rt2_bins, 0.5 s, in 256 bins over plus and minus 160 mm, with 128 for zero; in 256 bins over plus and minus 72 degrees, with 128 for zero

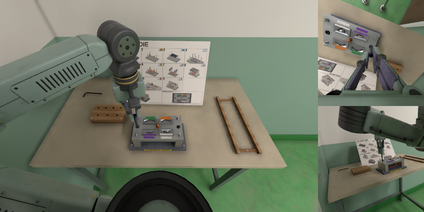R 530 86 165, -1 0 -100, -32 95 0, 10. Base. Head 0 49. Camera 234 0 545, 66 0 -76, 0 -100 0

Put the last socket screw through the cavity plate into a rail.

0 127 127 120 127 127 128 255 128 128 128 128 128
